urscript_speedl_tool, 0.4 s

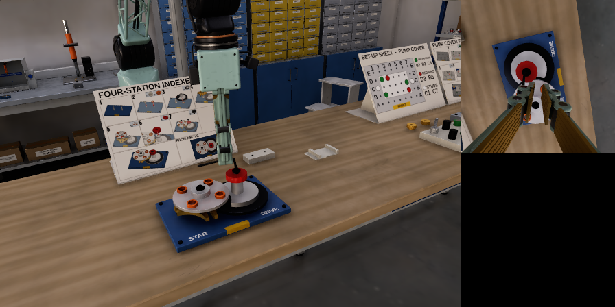R -33 322 684, 0 100 0, 9 0 -100, 16. Camera 494, -3 43 90, 100 6 0

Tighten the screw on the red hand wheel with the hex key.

speedl(in_tool([-0.031, -0.013, 0.052, 0.00, 0.00, -0.02]), a=5)
rq_move(232)
